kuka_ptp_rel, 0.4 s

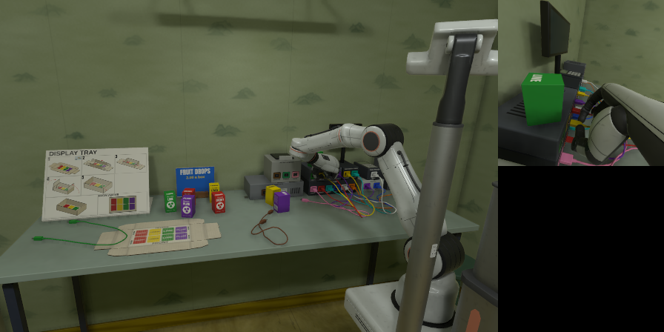R joints -17 31 79 -84 91 112, 762 -10 920, 43 -22 -87, -12 -97 19, 0, tips 25 51 154, 28 79 157, 9 64 88, -14 62 79, -32 59 72. Torso joints 344. Base. Camera -563 670 1391, 94 -21 -27, -21 -98 1

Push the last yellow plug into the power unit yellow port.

PTP_REL {A1 -0.03, A2 -0.12, A3 0.06, A4 -0.01, A5 0.07, A6 -0.06}
SET_thumb({thumb_x 1.0, thumb_y 0.2, thumb_z 0.6})
SET_index({index_x 0.6, index_y 0.9, index_z 0.9})
